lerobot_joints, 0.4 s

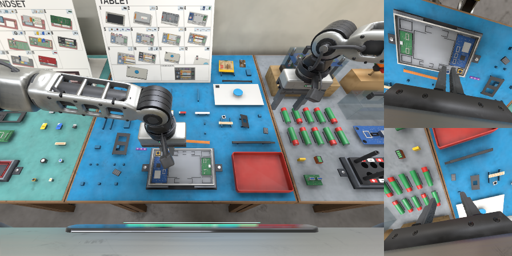R joints 95 55 -115 99 -90 69 -135, 445 -290 112, 0 0 -100, 4 100 0, 58. L joints 72 30 -102 117 66 -79 92, 316 70 59, 0 0 -100, 0 100 0, 9. Torso joints 463. Base. Head 0 58. Camera 109 0 519, 53 0 -85, 0 -100 0
{"right_j1.pos": 95.5, "right_j2.pos": 55.5, "right_j3.pos": -115.4, "right_j4.pos": 99.0, "right_j5.pos": -90.4, "right_j6.pos": 69.0, "right_j7.pos": -135.0, "right_grip.pos": 53, "left_j1.pos": 72.5, "left_j2.pos": 29.5, "left_j3.pos": -102.3, "left_j4.pos": 117.1, "left_j5.pos": 66.4, "left_j6.pos": -79.0, "left_j7.pos": 91.8, "left_grip.pos": 9, "t1.pos": 463.1, "forward.pos": 0.0, "left.pos": 0.0, "turn_left.pos": 0.0, "pan.pos": 0.0, "tilt.pos": 58.1}

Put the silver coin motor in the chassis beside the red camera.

{"right_j1.pos": 95.5, "right_j2.pos": 55.5, "right_j3.pos": -115.3, "right_j4.pos": 99.0, "right_j5.pos": -90.4, "right_j6.pos": 68.9, "right_j7.pos": -135.1, "right_grip.pos": 53, "left_j1.pos": 70.9, "left_j2.pos": 25.5, "left_j3.pos": -102.2, "left_j4.pos": 111.8, "left_j5.pos": 65.5, "left_j6.pos": -78.0, "left_j7.pos": 91.0, "left_grip.pos": 6, "t1.pos": 463.1, "forward.pos": 0.0, "left.pos": 0.1, "turn_left.pos": 0.0, "pan.pos": 0.0, "tilt.pos": 57.9}
